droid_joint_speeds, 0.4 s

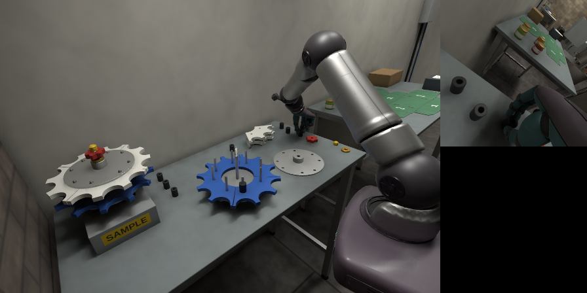R joints 30 51 -19 75 -28 43 85, 458 -480 878, 0 0 -100, -28 -96 0, 15, tips 16 32 124, 24 61 125, 6 63 125, -10 40 64, -21 40 57. Torso joints 645. Base. Camera 112 516 1374, 57 -67 -48, -79 -61 -8

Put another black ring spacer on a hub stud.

[-0.16, -0.36, 0.00, 0.25, -0.06, 0.16, 0.04, 1.00, 0.000, 0.000, 0.000, -0.001, -0.005, -0.002, -0.002, -0.007, -0.001, 0.000, 0.000, -0.011, 0.002, 0.003, -0.006, 0.001, 0.000, 0.000, 0.000]
